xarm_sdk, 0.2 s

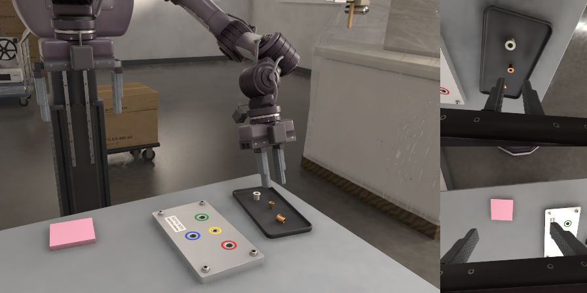R 505 -86 230, 0 0 -100, 0 100 0, 110. L 612 263 67, 35 0 -94, 0 100 0, 26. Camera 1201 -211 421, -81 47 -35, 49 87 3
right.set_servo_cartesian([504.7, -85.9, 229.7, -179.9, -0.1, 180.0])
right.set_gripper_position(850)
left.set_servo_cartesian([612.2, 262.6, 67.0, 179.8, 20.4, 179.9])
left.set_gripper_position(203)

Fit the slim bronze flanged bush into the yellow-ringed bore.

right.set_servo_cartesian([504.9, -86.1, 229.5, -179.9, -0.1, 180.0])
left.set_servo_cartesian([622.1, 256.0, 47.7, 179.8, 19.8, 179.8])
